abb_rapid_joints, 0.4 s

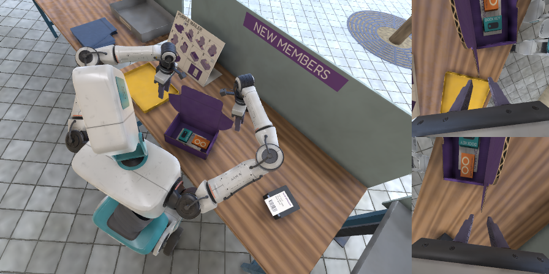R joints 121 36 -105 82 -73 105 -50, 497 -258 193, -1 -18 -98, 100 5 -2, 40. L joints 124 24 -107 83 -64 102 -33, 473 162 194, -3 17 -98, -100 -6 2, 46. Torso joints 223. Base. Camera -86 -295 986, 48 16 -86, 47 -88 10
T_ROB_R: MoveAbsJ [121.2,36.0,-104.6,82.4,-72.9,105.3,-49.7], vmax, fine, tool0;
T_ROB_R: g_MoveTo 39.9;
T_ROB_L: MoveAbsJ [123.8,24.4,-106.6,83.0,-63.9,101.8,-32.7], vmax, fine, tool0;
T_ROB_L: g_MoveTo 45.9;
Set_torso [223.5];
Set_base [0.0,0.0,0.0];

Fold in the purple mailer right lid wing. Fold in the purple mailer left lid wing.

T_ROB_R: MoveAbsJ [120.8,33.9,-103.8,82.4,-72.2,105.1,-47.8], vmax, fine, tool0;
T_ROB_R: g_MoveTo 29.9;
T_ROB_L: MoveAbsJ [123.2,21.5,-106.0,80.9,-63.5,101.8,-31.7], vmax, fine, tool0;
T_ROB_L: g_MoveTo 28.4;
Set_base [-0.2,0.0,0.0];
